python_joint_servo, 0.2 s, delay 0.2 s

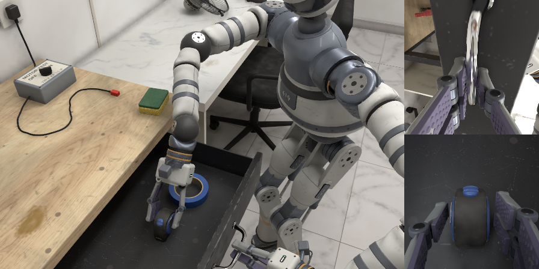R joints 108 -9 67 64 75 35 40, 523 192 759, 43 47 -77, 74 -67 0, 53. L joints 63 85 92 86 9 -57 -36, 381 342 758, 49 -83 -26, 20 -19 96, 10. Torso joints 403. Camera 629 784 1539, -25 -72 -65, -94 34 -1
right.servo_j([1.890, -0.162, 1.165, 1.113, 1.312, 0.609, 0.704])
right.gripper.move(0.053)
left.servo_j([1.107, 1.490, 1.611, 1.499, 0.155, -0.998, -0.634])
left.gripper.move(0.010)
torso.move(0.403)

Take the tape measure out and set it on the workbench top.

right.servo_j([1.873, -0.181, 1.162, 1.077, 1.314, 0.601, 0.688])
right.gripper.move(0.022)
left.servo_j([1.106, 1.492, 1.609, 1.496, 0.147, -1.007, -0.634])
left.gripper.move(0.000)
